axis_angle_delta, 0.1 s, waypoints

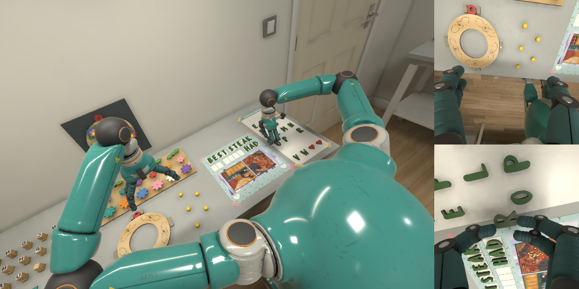R 462 -209 25, -1 -1 -100, -98 22 1, 26, tips 0 -24 129, 12 22 131, -12 17 130. L 385 339 235, 0 -1 -100, 0 -100 1, 126, tips 0 75 145, 12 -74 147, -12 -74 147. Base. Camera -43 298 717, 66 -30 -69, -55 -82 -17

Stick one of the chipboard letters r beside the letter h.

right position: 2.7 8.6 0.0; rotation: 0.01 -0.20 -0.98 0.6; gripper: 1.1; thumb: 0.0 0.2 -0.1; index: 0.0 -0.4 -0.1; middle: 0.0 0.0 0.0
left position: 0.0 0.0 -0.1; rotation: 0.89 -0.37 0.27 0.4
base: 0.0 0.0 0.0
